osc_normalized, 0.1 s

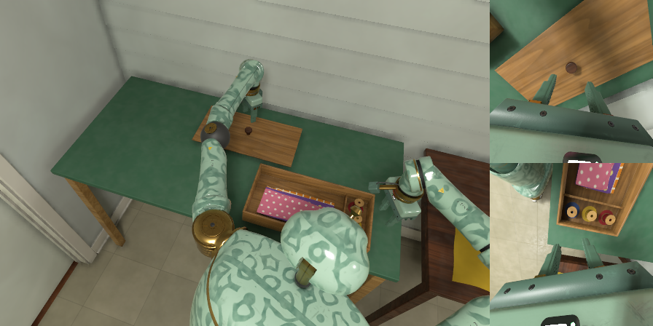R 512 -75 213, -1 0 -100, 68 73 0, 41. L 624 540 131, 0 -1 -100, 38 93 0, 56. Base. Camera -96 -24 1035, 47 37 -80, 65 -76 3

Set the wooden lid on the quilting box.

[0.000, 0.000, 0.000, 0.000, 0.000, 0.000, 0.25, -0.002, -0.001, -0.067, 0.000, 0.000, 0.000, -0.02, 0.000, 0.000, 0.000]
